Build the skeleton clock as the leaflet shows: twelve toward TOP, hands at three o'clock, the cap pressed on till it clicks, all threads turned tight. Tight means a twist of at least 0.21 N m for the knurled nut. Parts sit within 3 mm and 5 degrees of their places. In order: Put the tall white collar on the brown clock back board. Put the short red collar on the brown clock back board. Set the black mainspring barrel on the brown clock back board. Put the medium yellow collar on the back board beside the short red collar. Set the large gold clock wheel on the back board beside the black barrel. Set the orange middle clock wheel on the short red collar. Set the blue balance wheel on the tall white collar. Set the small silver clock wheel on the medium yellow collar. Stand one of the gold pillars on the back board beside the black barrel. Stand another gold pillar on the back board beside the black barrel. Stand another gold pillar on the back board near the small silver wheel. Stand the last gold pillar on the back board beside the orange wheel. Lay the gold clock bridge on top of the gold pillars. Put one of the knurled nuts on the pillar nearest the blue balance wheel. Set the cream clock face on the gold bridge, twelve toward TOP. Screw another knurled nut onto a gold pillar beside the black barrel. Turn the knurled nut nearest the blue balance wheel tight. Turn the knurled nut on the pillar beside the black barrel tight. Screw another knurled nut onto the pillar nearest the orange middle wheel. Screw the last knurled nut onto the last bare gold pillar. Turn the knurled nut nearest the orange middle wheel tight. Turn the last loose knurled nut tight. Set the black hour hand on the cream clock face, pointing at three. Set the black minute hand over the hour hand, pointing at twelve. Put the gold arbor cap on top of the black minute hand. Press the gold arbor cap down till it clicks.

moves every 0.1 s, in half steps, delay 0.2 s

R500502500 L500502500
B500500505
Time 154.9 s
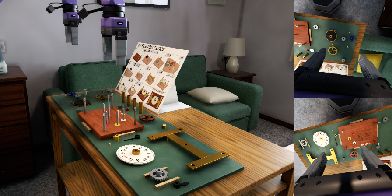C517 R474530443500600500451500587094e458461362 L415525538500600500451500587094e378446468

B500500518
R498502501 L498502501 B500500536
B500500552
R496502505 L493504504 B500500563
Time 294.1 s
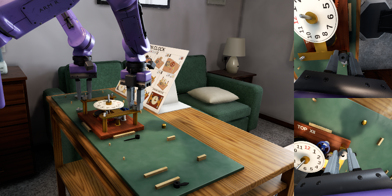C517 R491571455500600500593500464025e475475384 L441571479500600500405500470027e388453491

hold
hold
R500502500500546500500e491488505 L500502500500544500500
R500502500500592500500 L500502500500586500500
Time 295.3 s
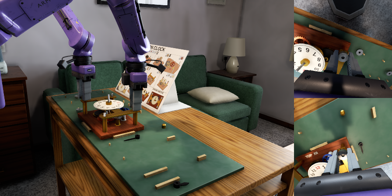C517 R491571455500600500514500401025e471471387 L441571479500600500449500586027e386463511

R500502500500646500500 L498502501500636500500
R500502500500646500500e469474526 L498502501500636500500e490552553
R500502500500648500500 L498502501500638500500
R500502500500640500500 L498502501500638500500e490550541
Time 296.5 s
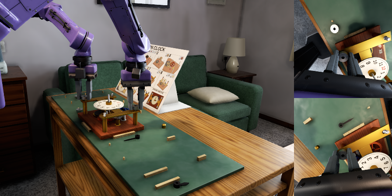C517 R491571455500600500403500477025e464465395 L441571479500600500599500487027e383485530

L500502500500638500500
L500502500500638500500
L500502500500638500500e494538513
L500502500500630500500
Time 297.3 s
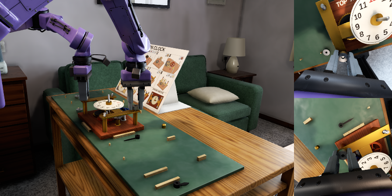C517 R491571455500600500403500477025e464465395 L441571479500600500498500400027e381499535

hold
hold
R500502500500500500511 L500502500500500500510
L500502500500500500509
hold
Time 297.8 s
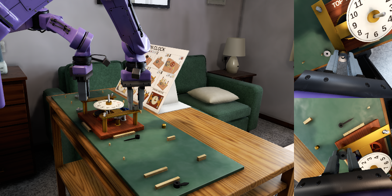C517 R491571455500600500403500477025e464465395 L441571479500600500495500400027e381499535

hold
R500502500500476500500 L499502498500476500500
R500502500500434500500 L500502500500434500500e501480494
R500502500500392500500 L500502500500394500500
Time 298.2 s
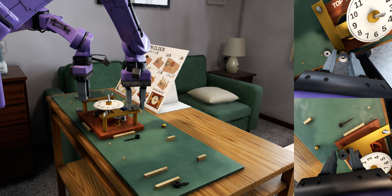C517 R491571455500600500403500477036e464466395 L441571479500600500496500400036e381499535

R501502497500368500500 L500502500500370500500e503462489
R500502500500360500500 L500502500500360500500
R499502498500358500500e520512476 L499502498500358500500e503456486
R500502500502358499500 L498502501500358500500
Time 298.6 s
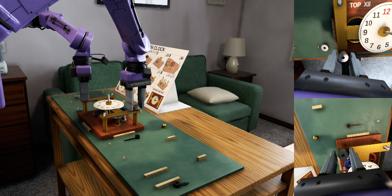C517 R491571455500600500431500428036e468468390 L441571479500600500550500413036e382494534

R500502500500358500500 L500502500500358500500e505454481
R500502500500358500500 L500502500501356502500
R500502500500358500500 L500502500501356502500e506450475
R500502500502358499500 L500502500500356500500
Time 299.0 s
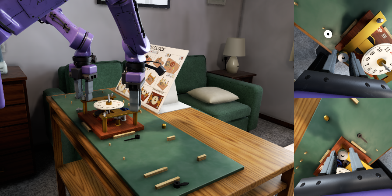C517 R491571455500600500504500400036e471471387 L441571479500600500597500476036e383486531

R500502500502358499500 L500502500500358500500e501452476
R500502500500356500500 L500502500500358500500
R500502500500356500500e510510489 L500502500500358500500e503448467
R500502500500358500500 L500502500500358500500
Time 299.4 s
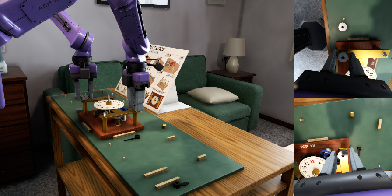C517 R491571455500600501574501433036e474474384 L441572479500600500584500554036e384479526

R500502500500358500500 L500502500500358500500e501446460
R499502498500358500500 L497502499500358500500
R500502500500356500500 L498502501500358500500e502446450
R500502500500358500500 L500500500500358500500
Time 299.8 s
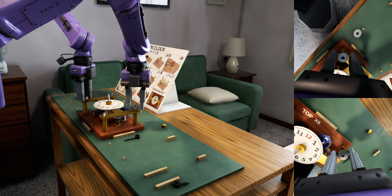C517 R491571455499600500600501497036e476476383 L441572479500600500530500595036e385472521

R500504500500358500500 L500500500500356500500e504448441
R500502500500358500500 L500502500500356500500
R499502498500356500500 L500502500500358500500
R500502500500356500500e501502494 L501502502500358500500e504456430
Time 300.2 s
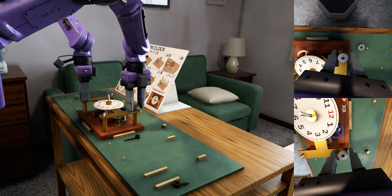C517 R491571455500600500564500577036e478479382 L441571479500600500443500582036e386462510

R500502500500356500500 L501500502500358500500
R500502500500358500500 L501502502500358500500e503466428
R500502500500358500500 L500502500500358500500
R500502500500382500500 L500502500500382500500
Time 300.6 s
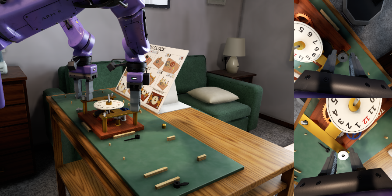C517 R491571454500600500498500600036e478480381 L441571479500600500403500526036e388456500

R500502500500424500500 L500502500502424499500
hold
hold
hold
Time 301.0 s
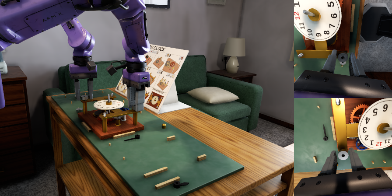C517 R491571454500600500434500575036e479481380 L441571479500600500410500456036e389452488

hold
R500502500500500500464 L500502500500502500464
hold
hold
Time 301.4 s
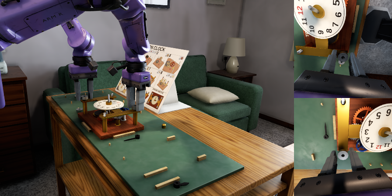C517 R491571455500600500432500573036e479481380 L441571479500600500411501454035e389452488

hold
R500502500500508500500 L500502500500508500500
R500502500500544500500 L500502500500544500500e490506534
R500502500500588500500 L499502498498588501500
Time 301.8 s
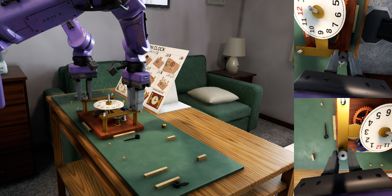C517 R491571455500600500432500573027e479481380 L441571479501600500411501455026e389452488

R500502500500622500500e493486504 L499502498498622501500
R500502500500636500500 L499502498498636501500
R500502500500640500500 L499502498500640500500e487532583
R500502500500642500500 L499502498498642501500
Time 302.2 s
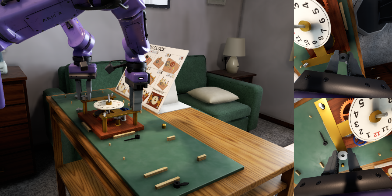C517 R491571455500600500473500596027e479481380 L441571479500600500400500500025e388454495

R500502500500644500500 L499502498498642501500
R500502500500644500500 L499502498498644501500e485548575
R500502500500644500500e490484506 L499502498500644500500
R500502500500642500500 L499502498500642500500
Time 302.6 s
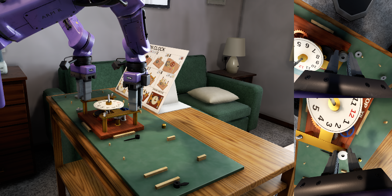C517 R491571455500600500559500581027e478479382 L441571479500600500438500578025e386462510

R500502500500642500500 L499502498500642500500e488554561
R500502500500642500500 L499502498500642500500
R500502500500644500500 L500502500500644500500e489556551
R500502500500644500500 L498502501501644502500
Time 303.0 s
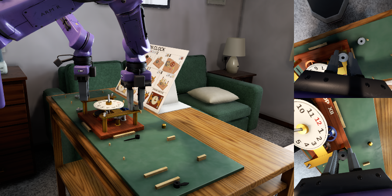C517 R491572455500600500599500514027e476477383 L441571479500600500514500599025e385471520

R500502500500644500500e485480509 L498502501501642502500e491552539
R500502500500642500500 L498502501500642500500
R500502500500642500500 L498502501500642500500
R500502500500642500500e482478513 L498502501500642500500e492546526
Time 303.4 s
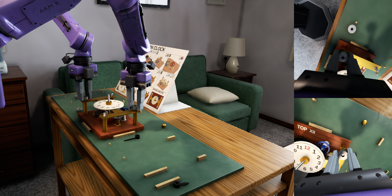C517 R491572455500600500579500438027e474474385 L441572479500600500581500559025e383480527

R500502500500644500500 L498502501500642500500
R500502500500644500500 L498502501500642500500e491546524
R500502500500644500500 L500502500500644500500
R500502500500642500500 L500502500500644500500e494544518
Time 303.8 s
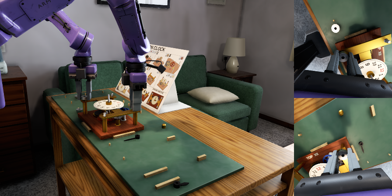C517 R491572455500600501520501402027e472472386 L441572479500600500600500493025e383485530

R500502500500642500500e472476524 L500502500500644500500
R500502500500642500500 L500502500500642500500
R500502500499644498500 L500502500500642500500e492540514
R500502500499636498500 L500502500500634500500
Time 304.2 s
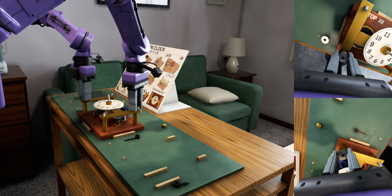C517 R491572455500600501435501424027e468468390 L441572479500600500555500417025e382495534

R500502500499598498500 L500502500500598500500
R500502500500554500500
L500502500500522500500
R500502500500506500500
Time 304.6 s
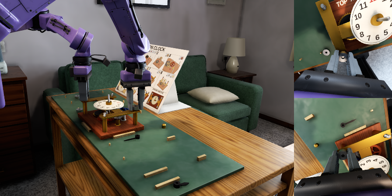C517 R491572455501600500404501472027e465466394 L441572479500600500500500400025e381499535

hold
hold
R500502500500500500510 L500502500500500500511
hold
hold
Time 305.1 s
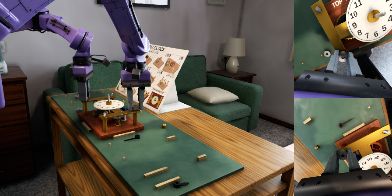C517 R491572455501600500403501477027e464466394 L441572479500600500495500400025e381500535

hold
R500502500500476500500 L499502498500476500500
R500502500500434500500 L499502498500432500500e501478494
R500502500500394500500 L500502500500392500500
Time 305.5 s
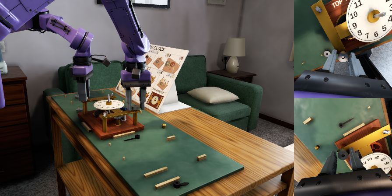C517 R491572455501600500403501477037e465466394 L441572479500600500495500400036e381499535

R499502498500370500500 L500502500500368500500e504462488
R499502498500360500500 L500502500500360500500
R500502500500358500500e520512476 L500502500500358500500e503456486
R500502500500358500500 L498502501500358500500
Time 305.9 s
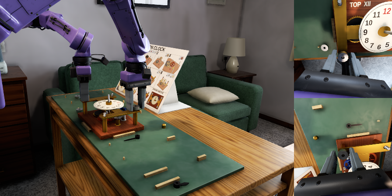C517 R491572455500600500430500428037e469469390 L441572479500600500550500414036e382494534

R500502500500358500500 L498502501500358500500e505454481
R500502500500356500500 L500502500500358500500
R500502500500356500500 L500502500501358502500e504454479
R500502500500358500500 L500500500500356500500
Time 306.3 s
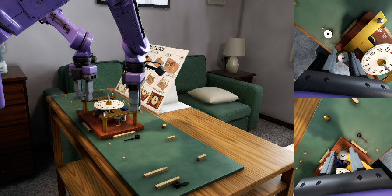C517 R491572455500600500503500400037e472472387 L441572479500600500597500476036e383487531

R500502500500358500500 L500502500500356500500e503452475
R500502500500358500500 L500502500500356500500
R500502500500358500500e509508488 L499502498498358501500e503450467
R500502500500358500500 L500500500500358500500
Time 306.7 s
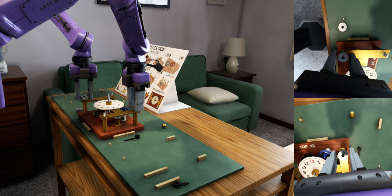C517 R491572455500600500574500433037e475475384 L441572479500600500584500554036e384479527

R500502500500356500500 L500500500500358500500e504448460
R500502500500356500500 L500502500500358500500
R500502500501356502500 L500502500500358500500
R499502498500358500500 L500502500500358500500e504446446
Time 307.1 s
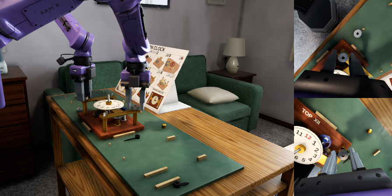C517 R491572455500600500600500508037e476477383 L441572479500600500520500598036e385471520

R500502500500358500500 L500502500500358500500
R500502500500358500500e501502494 L500502500500358500500e503452440
R500502500500358500500 L500502500500358500500
R500502500500356500500 L501502502500358500500
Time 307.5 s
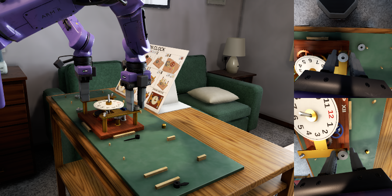C517 R491572455500600500564500577037e478479381 L441572479500600500443500582036e386462510

R500502500500356500500 L501500502500356500500e504458427
R499502498500356500500 L501500502500356500500
R500502500500358500500 L500502500500358500500
R500502500500382500500 L500502500500382500500e502476438
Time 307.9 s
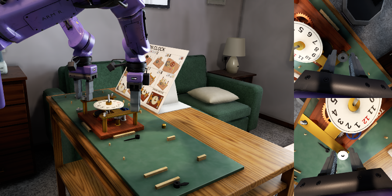C517 R491572455500600500488500599037e479480381 L441572479500600500401500516036e388456498

R500502500500424500500 L500502500502426499500
R500502500
L498502501500490500500
hold
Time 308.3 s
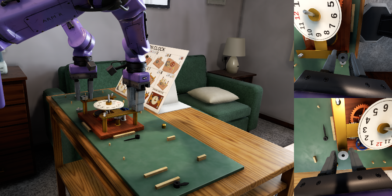C517 R491572454500600500433500575037e479481380 L441571479500600500410500456036e389453490

hold
R500502500500500500463 L500502500500500500464
hold
hold
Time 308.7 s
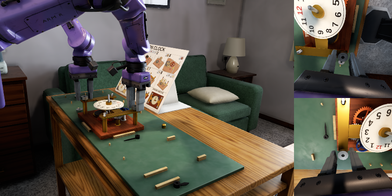C517 R491572455500600500432500573036e479481380 L441571479500600500411500454036e389453490

hold
R500502500500508500500 L500502500500508500500
R500502500500546500500 L500502500500546500500
R500502500500588500500e493488504 L500502500500588500500e489512551
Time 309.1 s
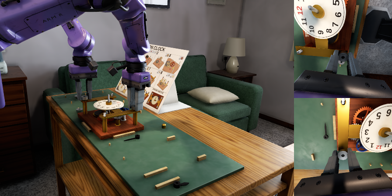C517 R491572455500600500432500573027e479481380 L441571479500600500411500455027e389453490

R500502500500622500500 L500502500500622500500
R500502500500636500500 L499502498500636500500e486530581
R500502500500642500500 L499502498498642501500
R500502500500642500500 L499502498498642501500
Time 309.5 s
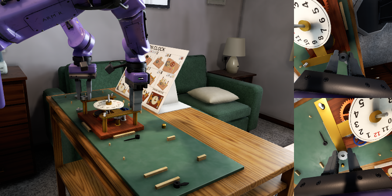C517 R491572455500600500473500596027e479481381 L441572479500600500400500500026e388454495

R500502500500642500500 L499502498498642501500e485546579
R500502500500642500500 L499502498498642501500
R500502500500644500500e491484508 L499502498498642501500
R500502500500644500500 L499502498498642501500
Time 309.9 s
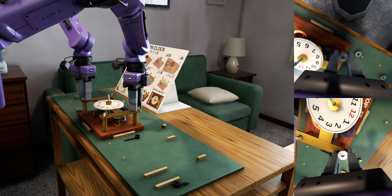C517 R491572455500600500558500581027e478479381 L441572479500600500438500579026e386463511

R500502500500644500500 L497502499498642501500e487554559
R500502500500642500500 L497502499498642501500
R500502500500642500500e488482507 L497502499498642501500e486556551
R500502500500642500500 L498502501498642501500
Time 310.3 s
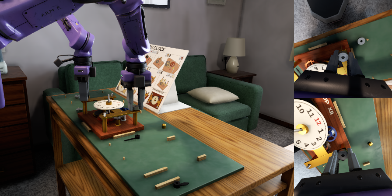C517 R491572455500600500599500514027e476477382 L441572479500600500514500599026e385471520

R500502500500644500500 L498502501498642501500e489552540
R500502500500644500500 L498502501500644500500
R500502500500644500500e484478512 L498502501500644500500e491550531
R500502500500642500500 L498502501500642500500
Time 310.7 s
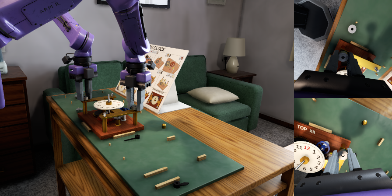C517 R491572455500600501585500447027e475475384 L441572479500600500574500567026e384478525

R500502500500642500500 L498502501500642500500e491548527
R500502500500642500500 L498502501500642500500
R500502500500644500500e478476518 L498502501500642500500
R500502500500644500500 L498502501500642500500
